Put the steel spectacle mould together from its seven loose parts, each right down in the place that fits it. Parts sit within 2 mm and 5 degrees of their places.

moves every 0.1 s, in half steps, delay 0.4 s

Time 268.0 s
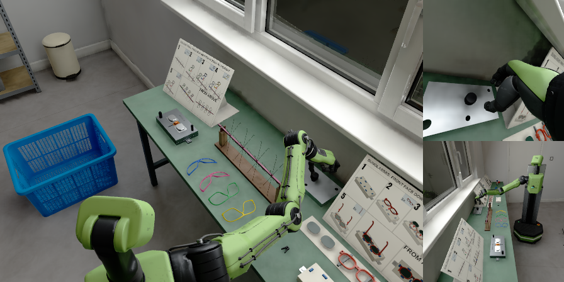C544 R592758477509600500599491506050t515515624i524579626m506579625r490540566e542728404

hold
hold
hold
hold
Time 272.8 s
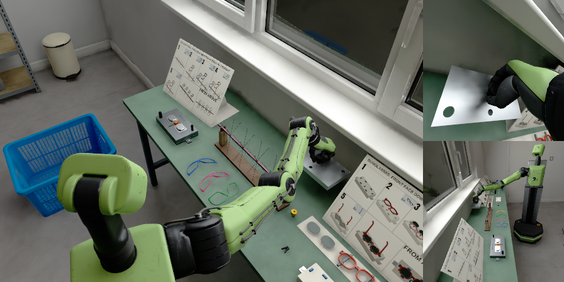C544 R590750484500600500598500517019t515529624i524563625m506563625r490543556e535701411

R486422498498502501500
R482396499500502503500
R474390492498502504500
R465398487498506504500
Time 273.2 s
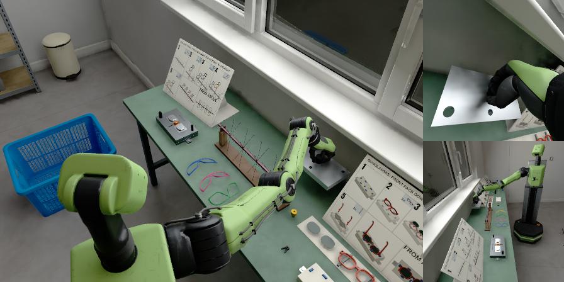C544 R590750484500600500598500517019t515529624i524563625m506563625r490543556e535701411

R458414482496510505500
R461436480496510505500e500494500
R467450480498510504500
R478472484
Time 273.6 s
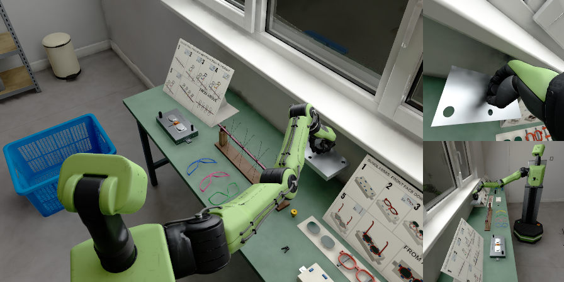C544 R587734485498600499599502516019t515529624i524563625m506563625r490543556e536697412

hold
hold
hold
hold
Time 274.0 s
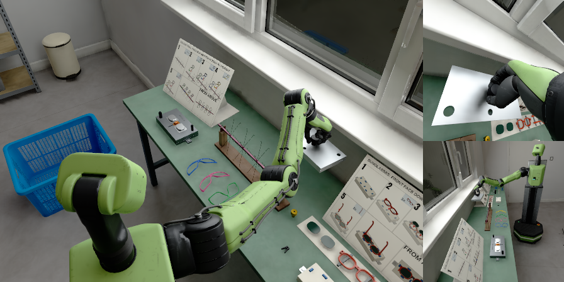C544 R580722482494600497599506509019t515529624i524563625m506563625r490543556e537696412

B506500505
B516500514
B529501525
R491492505 B540501535
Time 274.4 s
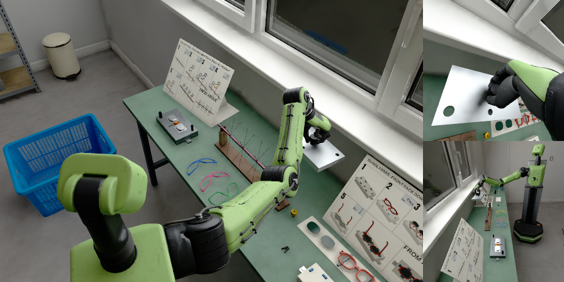C544 R579721481494600497599506508019t516529624i524563625m506563625r490543556e537695412

R488494504 B550502542
B557503548
B563503554
B567504555
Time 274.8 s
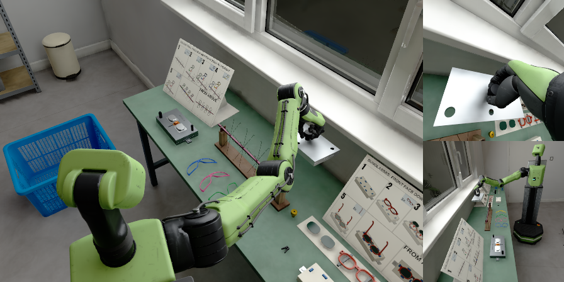C544 R573720490493600498599507511018t515530624i524563625m506562625r490543556e532695421

R495486496 B570504557
Re500502500 B569504556
R496486495502500499500e503508500 B567503553
Re503518500 B562503550
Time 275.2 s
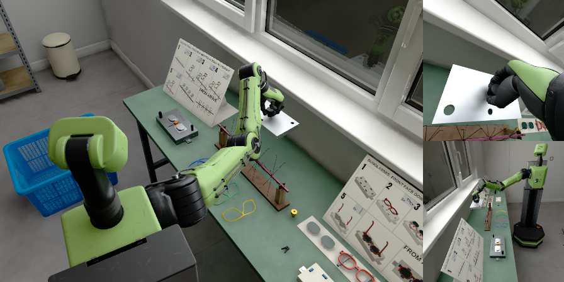C544 R540721527494600496597507525018t515530624i524563625m506562625r490543556e509696452

R501486492e504514502 B555503545
B546502538
R504484489 B536501528
B524501519
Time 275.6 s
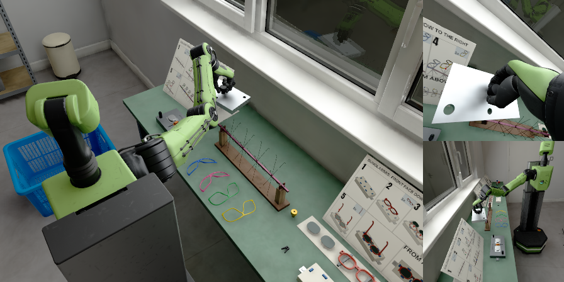C544 R493721566495600495591506540017t516530624i524562625m506563625r490543556e476694486

B512501510
R507486489
hold
hold
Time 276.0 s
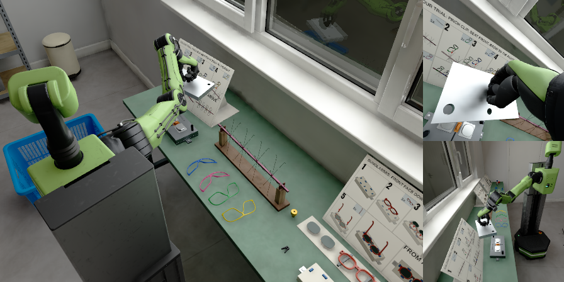C544 R458721588496600495586506551017t516530624i524562625m506563625r490543556e450696507

hold
hold
hold
hold
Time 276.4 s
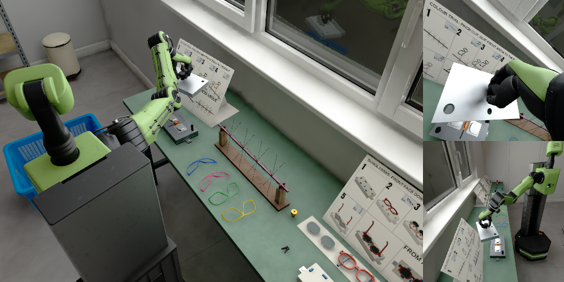C544 R454721590496600495585506552017t516530624i524562625m506562625r490543556e447696510

R499488496 B500500500
R499494496e500504500
R499508496e500518500
R501524494e501532502
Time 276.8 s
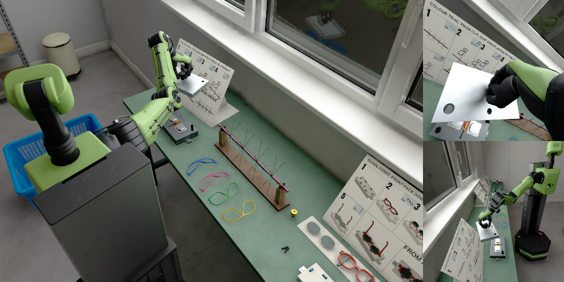C544 R453721590496600495585506552017t516530624i524562625m506562625r490543556e446696510

R501526494e501536502
R499514493e501526502
Re501512502
R499488493
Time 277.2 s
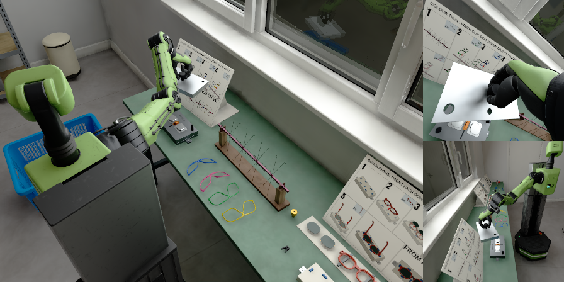C544 R453722591496600495585506552017t516530624i524562625m506562625r490543556e446697510

hold
hold
hold
R491512485500510500500
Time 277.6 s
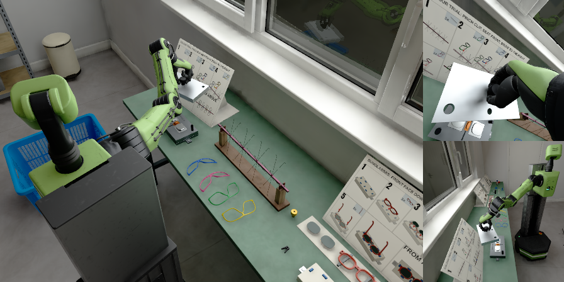C544 R453728590496600495585506552017t516530624i524562625m506562625r490543556e446703510

R482534471499520498500
R474556460499526498500
R470562455499530498500
R469564451496532498500
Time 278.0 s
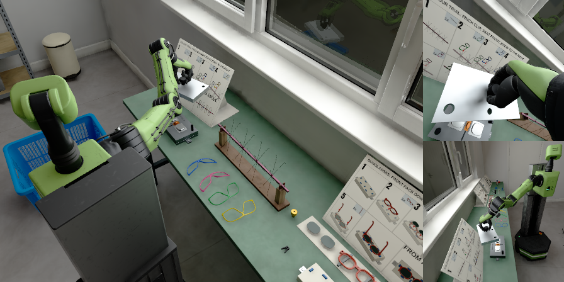C544 R453728590496600495585506552017t516530624i524562625m506562625r490543556e446703510

R469558451497528500500
R470550458499522498500
R473542465499516498500
R483532475
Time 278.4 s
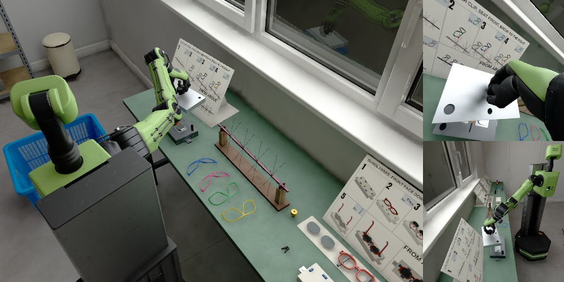C544 R449740584495600495593506537017t516530623i524562625m506562625r490543556e445710507

R489520483499504498500
R494506489
hold
hold
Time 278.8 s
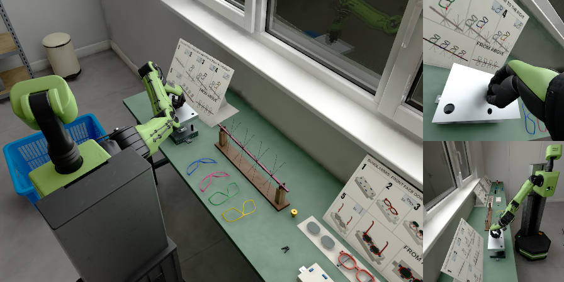C544 R442753576495600494598506521017t516530624i524562625m506562625r490543556e443718504

hold
hold
hold
hold
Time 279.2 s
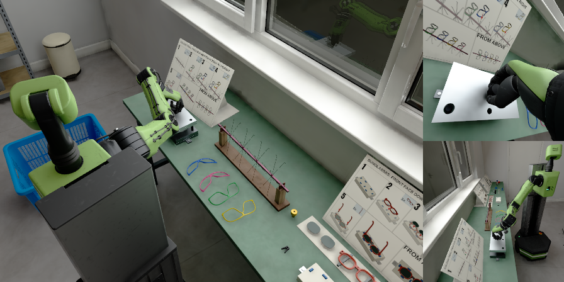C544 R441758574495600494598506519017t516530624i524562625m506562625r490543556e442720503

hold
hold
R501486494
R499484493
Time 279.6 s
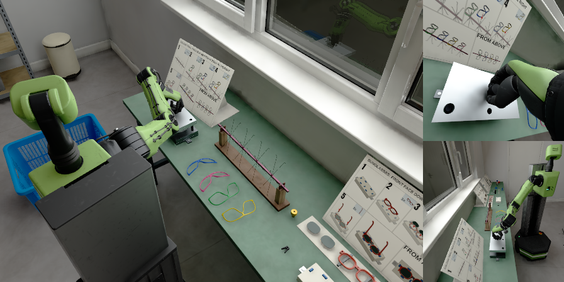C544 R441758574495600494598506519017t516530624i524562625m506562625r490543556e442720503

hold
hold
hold
hold
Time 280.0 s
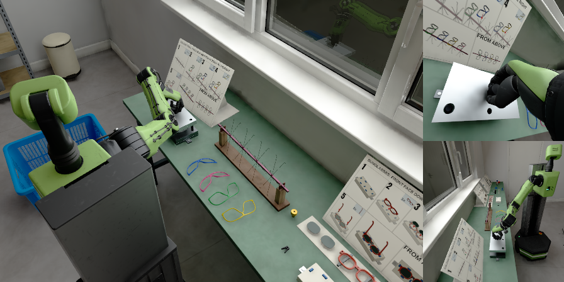C544 R441757574495600494598506519017t516530624i524562625m506562625r490543556e442720503

hold
hold
hold
hold
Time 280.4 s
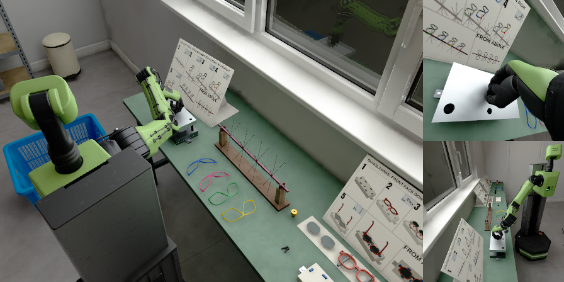C544 R441757574496600494598506519017t516530624i524562625m506562625r490543556e442720503

R502492499
R504494499500502500500
R504496499
R504494499
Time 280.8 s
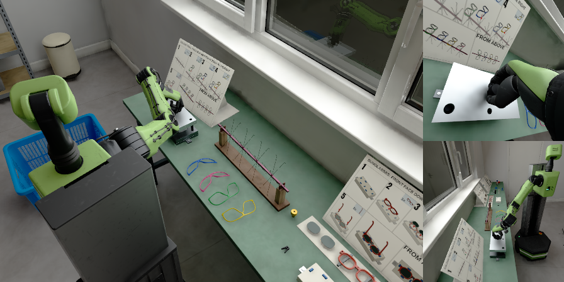C544 R441757574496600494598506519017t516530624i524562625m506562625r490543556e442720503

R503492498500500500500
hold
hold
R499490496500500500500
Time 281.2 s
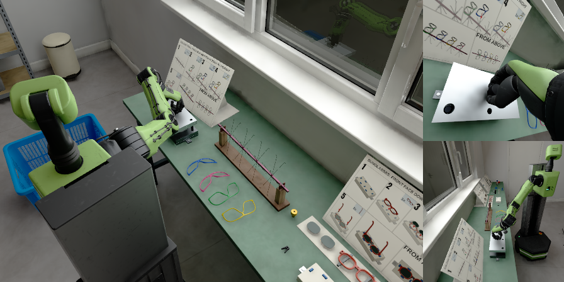C544 R442758574495600493598506518017t516530624i524562625m506562625r490543556e442720503

hold
hold
R500488497
hold
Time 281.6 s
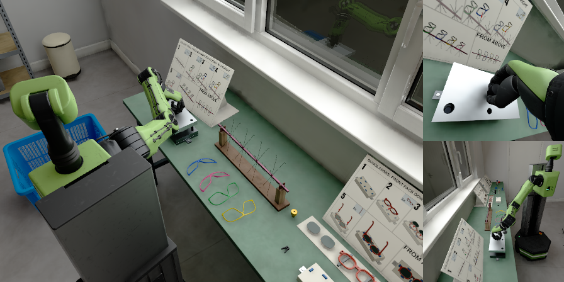C544 R442758575495600493598506518017t516530624i524562625m506562625r490543556e442720503

hold
hold
hold
Rt500517494
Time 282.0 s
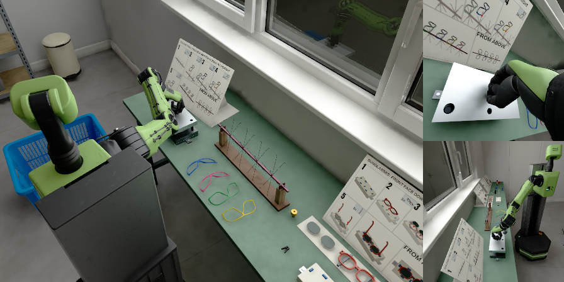C544 R442759575495600493598506518017t516530624i524562625m506562625r490543556e442720503

R501488494
hold
hold
hold
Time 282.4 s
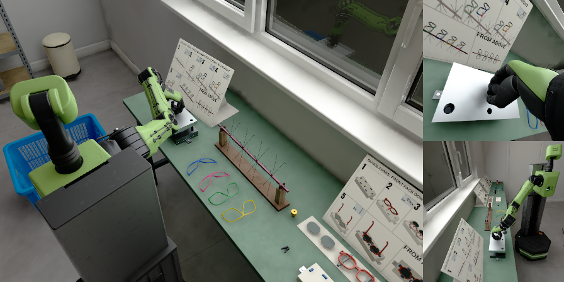C544 R442759575495600493598506518017t516530624i524562625m506562625r490543556e442720503

R500494497
R500506497e501516502
R499522496e501534502
R499532496e503544500
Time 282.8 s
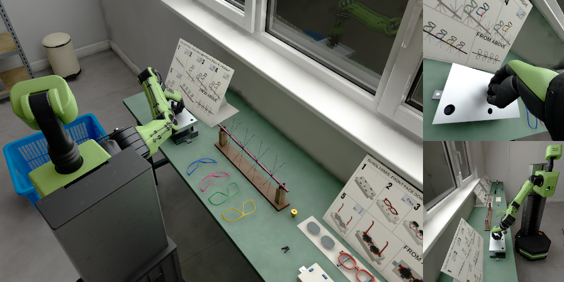C544 R442759574495600493598506518017t515531623i524562625m506562625r490543556e442720503

R500528497e503538500
R502516496e501526502
hold
hold
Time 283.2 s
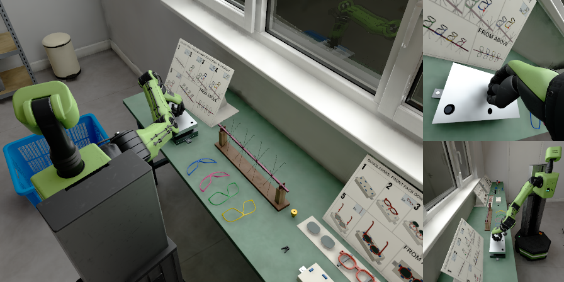C544 R442763574495600493598506518017t515531623i524562625m506562625r490543556e442724503

hold
hold
R499498496t501515496i498492498m500493497
Rt500506498i499497499m500497499
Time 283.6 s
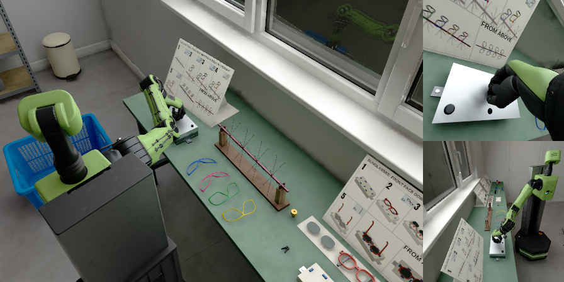C544 R442768575495600492598506518017t515531623i524562625m506562625r490543556e442730503

Rt500499500i500501500m500501500
Rt500498500i500502500m500502500
Rt500497500i500502500m500503500
Rt500496500i500503500m500503500
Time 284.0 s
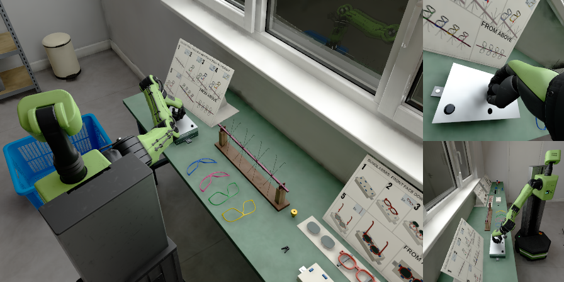C544 R442768575495600493598506518017t515531623i524562625m506562625r490543556e442729503

Rt500490500i500509499m500510499r500499504
Ri499510499m500511499r500498506
Rt500494501i499508500m500507500r500498508
Ri499502500m500501500
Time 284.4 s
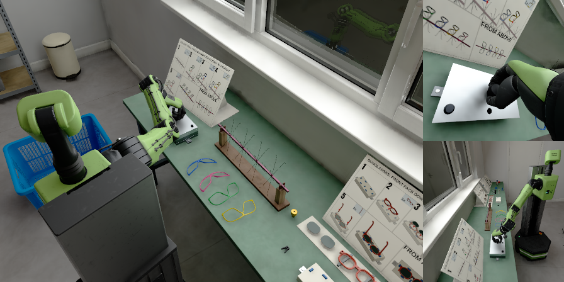C544 R442768574495600493598506518024t515527624i525567625m507566626r490543556e442729503

Rr500500504
Ri500498500r500500502
hold
Rr500500501
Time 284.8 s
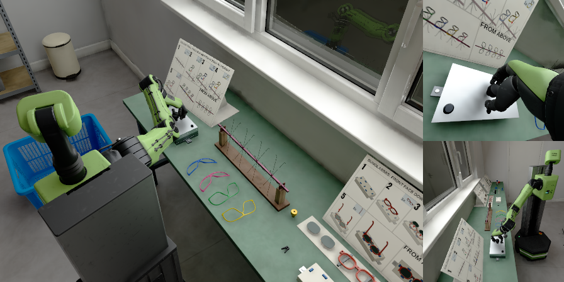C544 R442768574495600493598506518043t515518624i524577625m507576625r490540563e442729503

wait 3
R500500500
R500502503
R500502503
hold
hold
R500496500
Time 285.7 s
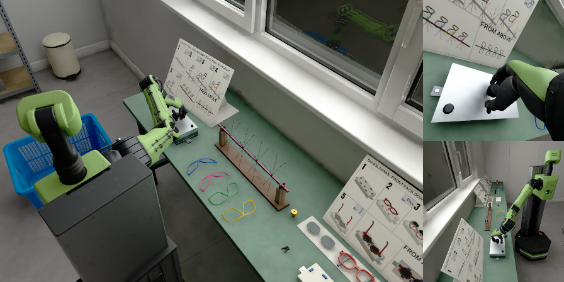C544 R442768574495600493598506518042t515518625i524575625m507575625r490540566e442729503

R500484500e500486500
R500468500e500468500
R500456500e500456500
R499456498e500456500
R499464498e500462500
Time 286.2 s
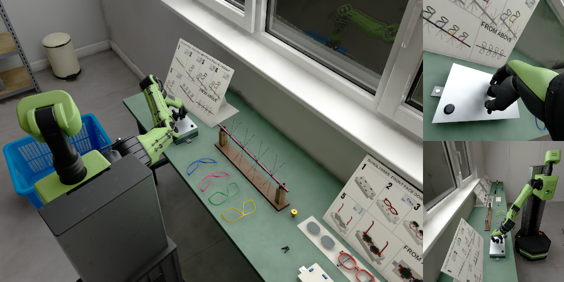C544 R442768574495600493598506518042t515518625i524575625m507575625r490540566e442729503

R500480500
hold
hold
hold
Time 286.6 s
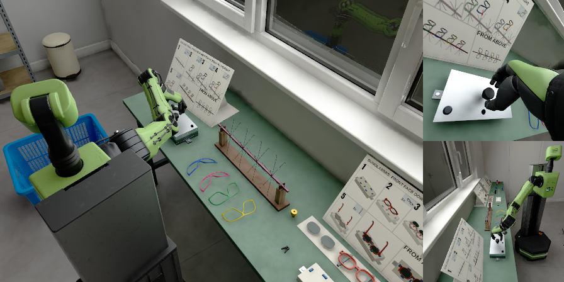C544 R442759574495600493598506518042t515518625i524575625m507575625r490540566e442722503

hold
R496486505504490499500t500501499
R491474512508480497500
R488464514511472494500t500501500
R485460514512468493500
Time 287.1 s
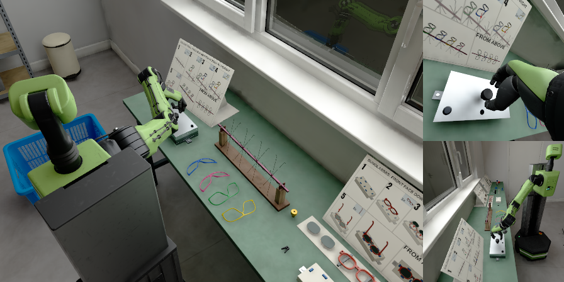C544 R442758574495600493598506518042t515518625i524575625m507575625r490540566e442719503

R484456512512468493500
R482456509512468493500
R479456506513468490500
R477456503513466490500
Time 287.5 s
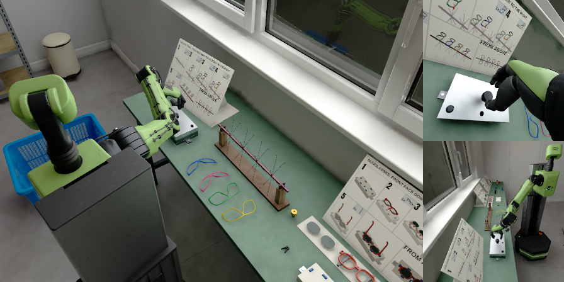C544 R441753576497600497595503530041t515519624i524575625m507575625r490540566e444720502

R476456498511466489500
R475458497511468489500
R472460494511468489500
R470458491511468489500
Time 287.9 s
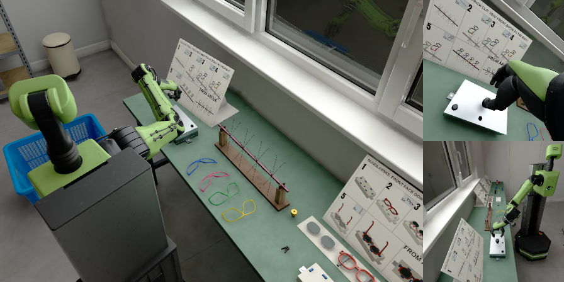C544 R437744579503600506586494551040t515520624i524575625m507575625r490540566e449721500

R470460488510468487500
R471460485512468486500
R472466484510470487500
R472470484509474488500
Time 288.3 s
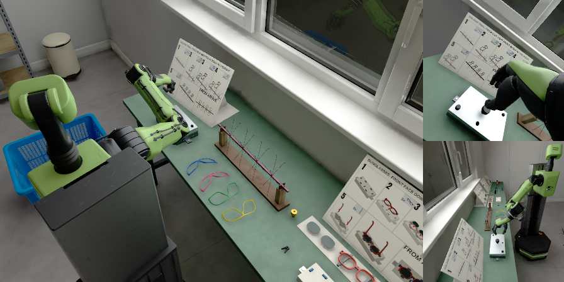C544 R433736579509598516570483569040t515520624i524575625m507575625r490540566e453721499

R476476486507480492500
R483482488505484494500
R489490493
hold
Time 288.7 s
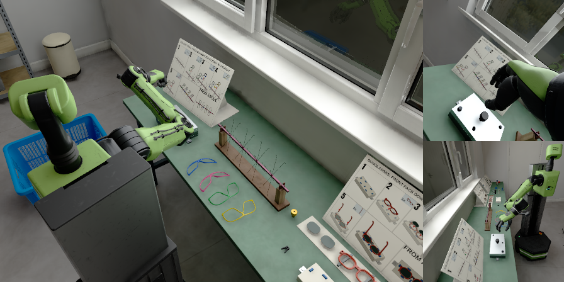C544 R427727576514596526551470581040t515520624i524575625m507575625r490540566e457721497

R497500500500500500500
R500500500
hold
B496500497
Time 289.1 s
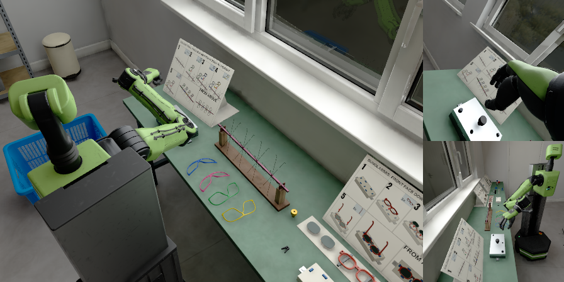C544 R424723574515594532540465585040t515520624i524575625m507575625r490540566e459721496

B488500493
B478500487
B469500481
B461501476
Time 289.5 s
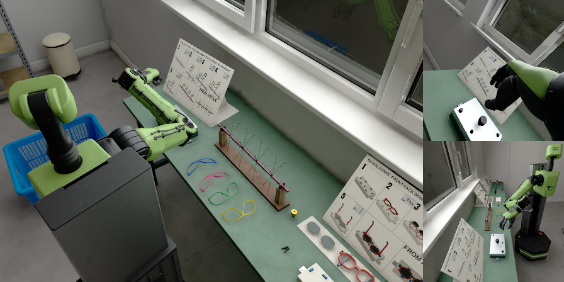C544 R423723574515594532540465585040t515520624i524575625m507575625r490540566e459721496

B453501471
R502500499 B446502468
R503498498 B440502465
B436502461
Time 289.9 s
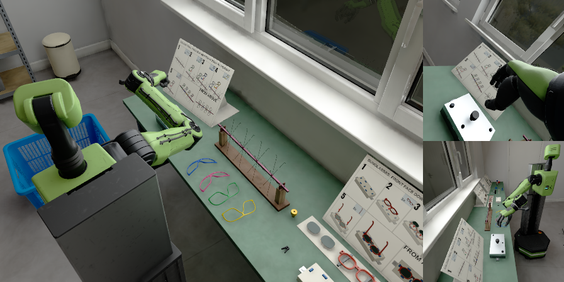C544 R435724568516594531543465583040t515520624i524575625m507575625r490540566e467721489

B432502460
B428503457
B426503455
B426503455
